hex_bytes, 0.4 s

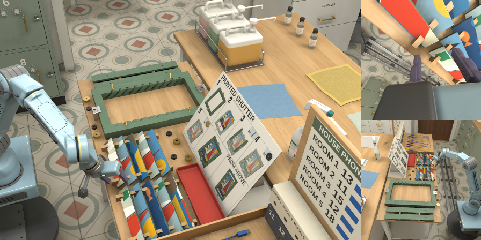R -220 1077 886, 38 91 15, 92 -35 -20, 57. Base. Camera 1968, 1 67 74, 100 -2 0

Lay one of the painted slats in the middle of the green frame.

4AF9B48098007D546C34F800800800
